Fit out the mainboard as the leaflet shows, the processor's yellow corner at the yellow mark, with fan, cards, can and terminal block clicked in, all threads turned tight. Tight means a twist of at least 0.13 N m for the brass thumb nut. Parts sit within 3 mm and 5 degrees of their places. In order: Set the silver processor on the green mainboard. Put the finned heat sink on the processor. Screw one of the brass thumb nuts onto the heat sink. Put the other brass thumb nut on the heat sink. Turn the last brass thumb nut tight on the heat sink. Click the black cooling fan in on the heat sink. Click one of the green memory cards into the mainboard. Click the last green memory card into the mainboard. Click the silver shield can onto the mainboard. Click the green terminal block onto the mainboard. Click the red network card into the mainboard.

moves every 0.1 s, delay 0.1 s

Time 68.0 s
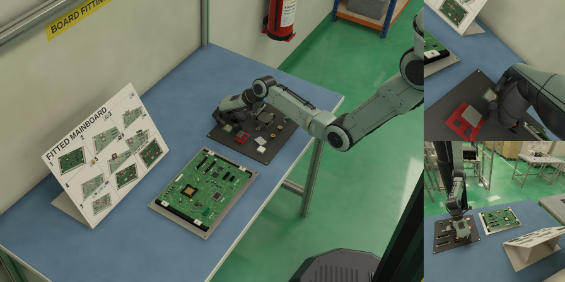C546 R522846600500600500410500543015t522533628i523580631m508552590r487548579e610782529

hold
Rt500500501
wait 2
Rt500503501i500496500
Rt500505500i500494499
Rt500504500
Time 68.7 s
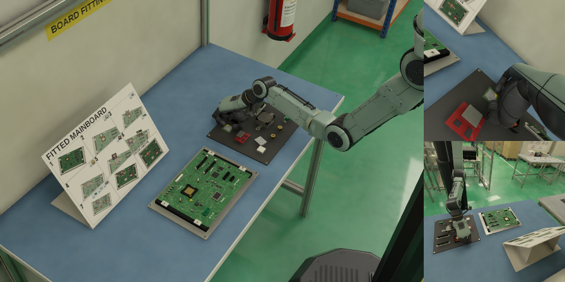C546 R522846600500600500410500543011t522535629i523577631m508552590r487548579e609782529

Ri500495500
Rt500501500i500495500
Rt500501501i500501500
Rt500502500
Rt500503501
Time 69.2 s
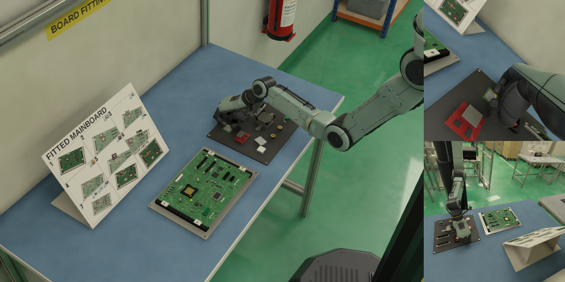C546 R522846600500600500410500543007t522538628i524575631m508552590r487548579e609782529

hold
R500501500t500503501
Rt500503500
Rt500503500
hold
Rt500502501
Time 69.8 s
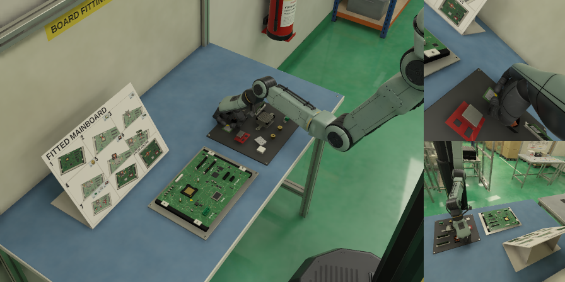C546 R522846600500600500410500543001t522544628i524576631m508552590r487548579e609782529

hold
Rt500502501
Rt500502500
Rt500502500
Rt500502500
Rt500502501
hold
Rt500502501
Rt500499500
Rt501501499i501496499m500500499r500500499
Rt501504497i501493497m500499496r500500497
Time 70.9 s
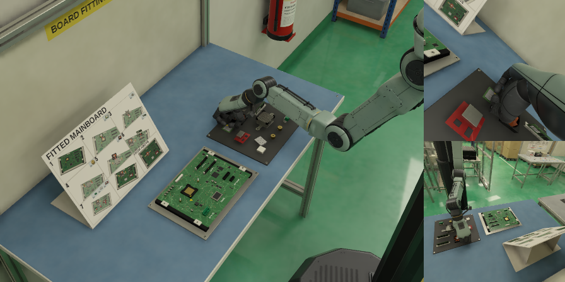C546 R522846600500600500410500543000t522549628i524575630m508552590r487548579e609782529

Rt501506496i501491496r500500496
Rt501505497m500500496
Rt501504499i501496499m500500496r500500497
Rm500500496r500500497
Rt499497503i499501503m499500505r500500505
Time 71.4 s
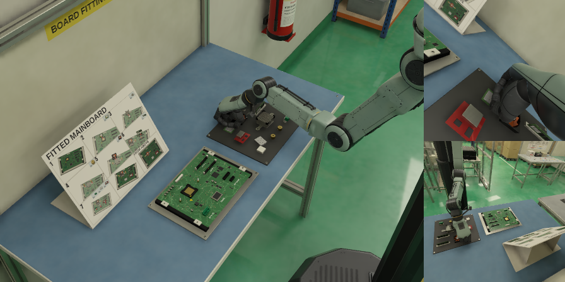C546 R522846600500600500410500543000t523553626i525569628m508552583r487548574e609782529

Rt499497503i499498503
Rt499498502i500498502
R501496499500502500500i500496501m500501502
R502488498500506501500i501495500
R504482496501510502500i500499499
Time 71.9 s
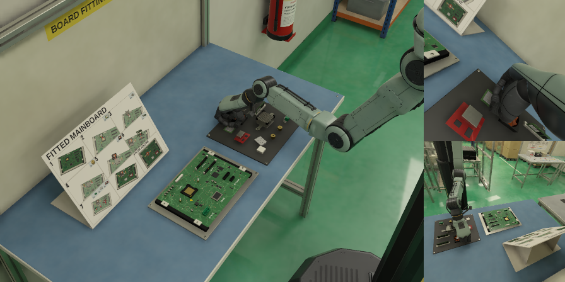C546 R522843600499600500412500547000t522550629i525566631m508552589r487548580e611783528

R508483492503514503500t500503499i500498498m500500498r500500498
R510488488503516504500m500500496r500500496
R510491487503517505500
R510494488504517506500m500500496r500500497
R511496489504516506500m500500497r500501497
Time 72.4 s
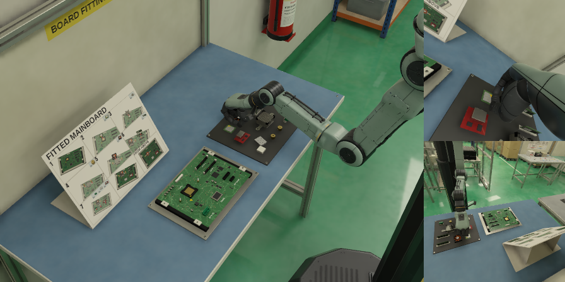C546 R527837595491599507430489570000t522551629i525566631m508552585r487548576e620788515

R511496489503516506500m500500497
R510496488503516507500
R510498488502516507500
R510499489501516507500t501501499
R510499489501516507500
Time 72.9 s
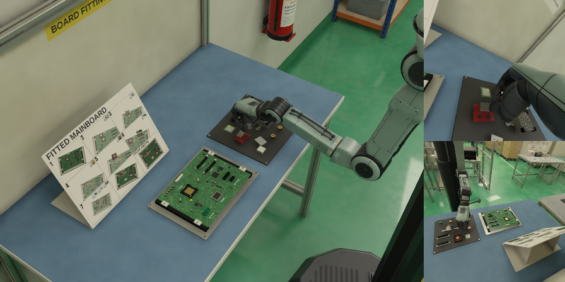C546 R532835589482597515457478587000t522551629i525566631m508552582r487549574e629791505

R510499489500516506500
R510499489499517505500
R510499489497517504500
R509499489496517503500i500499499
R509500490495517501500
